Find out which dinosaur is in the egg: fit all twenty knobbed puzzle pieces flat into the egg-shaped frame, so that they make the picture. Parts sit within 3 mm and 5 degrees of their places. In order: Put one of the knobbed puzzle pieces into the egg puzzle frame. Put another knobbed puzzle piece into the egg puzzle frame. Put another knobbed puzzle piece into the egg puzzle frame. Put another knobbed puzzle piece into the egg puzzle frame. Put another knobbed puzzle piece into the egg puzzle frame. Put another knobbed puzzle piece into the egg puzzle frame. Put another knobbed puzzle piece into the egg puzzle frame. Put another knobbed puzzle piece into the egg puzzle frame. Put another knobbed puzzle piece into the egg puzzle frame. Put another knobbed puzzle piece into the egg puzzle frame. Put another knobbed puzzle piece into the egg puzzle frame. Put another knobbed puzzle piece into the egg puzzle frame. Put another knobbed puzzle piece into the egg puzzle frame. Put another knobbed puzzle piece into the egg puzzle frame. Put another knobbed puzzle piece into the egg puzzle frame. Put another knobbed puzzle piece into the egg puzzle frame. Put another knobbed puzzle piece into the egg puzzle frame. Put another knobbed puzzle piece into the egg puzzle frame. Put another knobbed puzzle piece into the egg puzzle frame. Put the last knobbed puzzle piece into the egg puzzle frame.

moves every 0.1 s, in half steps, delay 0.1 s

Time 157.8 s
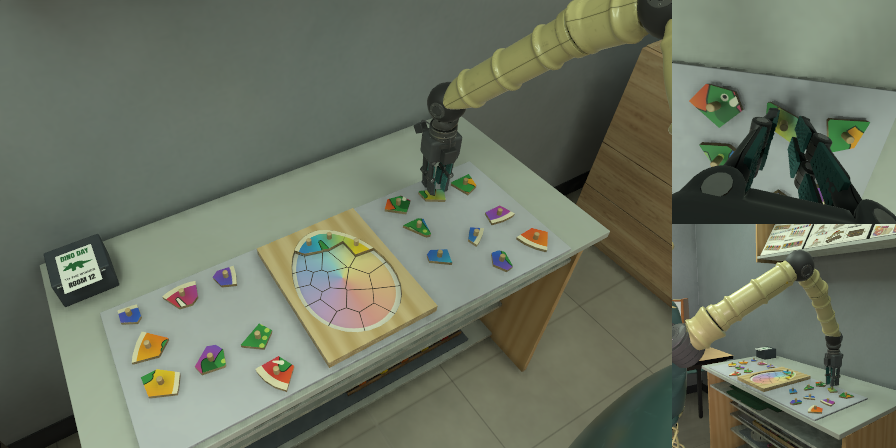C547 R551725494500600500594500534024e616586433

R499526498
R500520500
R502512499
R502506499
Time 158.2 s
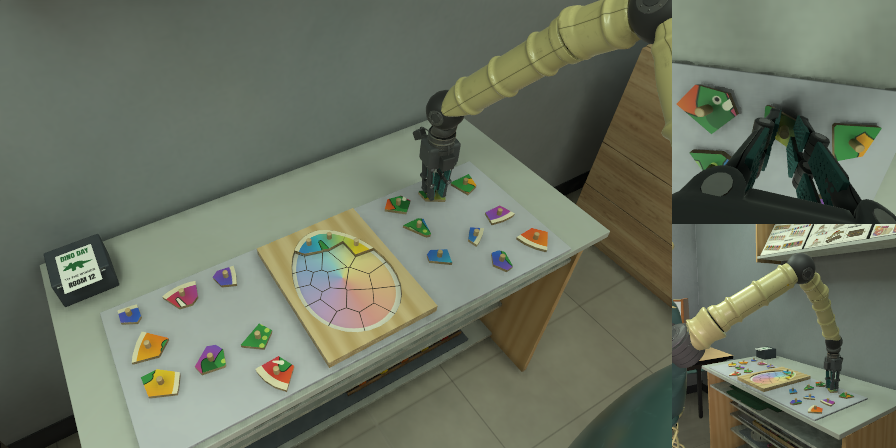C547 R551730494500600500594500534020e614588434

hold
R497500500
R497498500500500500487
hold
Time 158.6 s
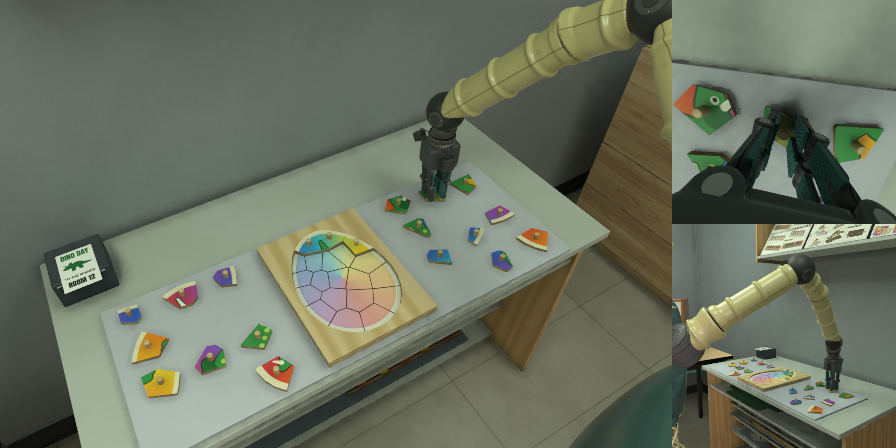C547 R551731494500600500594500534020e614589434

R502498499
R499500498
R499500498
hold
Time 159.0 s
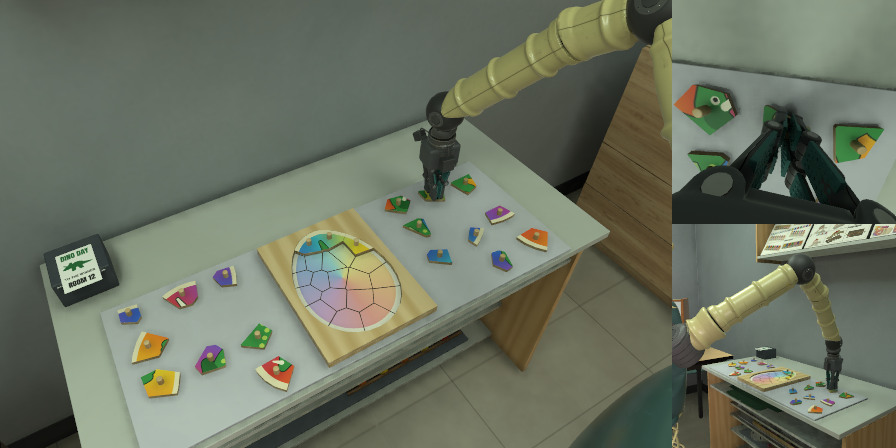C547 R551731494500600500594500534006e614589434

hold
R500480500
R499458498500498500500
R491448489500490500500
R480454480500480500500e515480487
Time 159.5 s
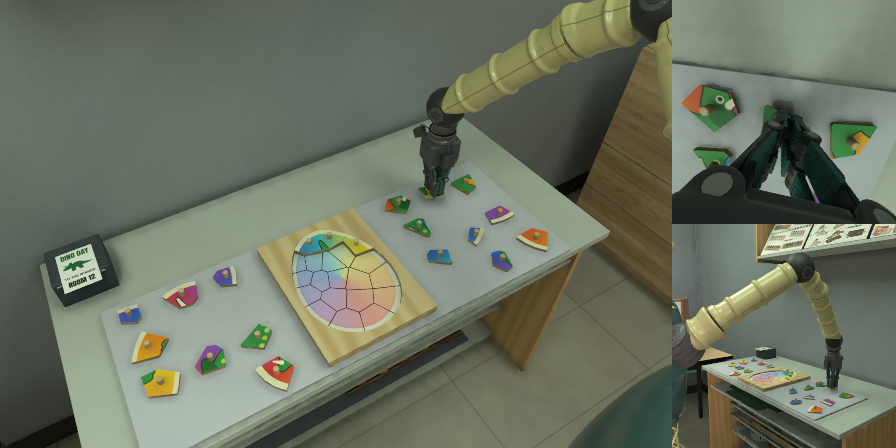C547 R551727494500600500594500535006e615587433

R460462466500460500500e511486491
R445470450500438500500e503492495
R426474434500420500500e496496498
R414478424500408500500e489504502
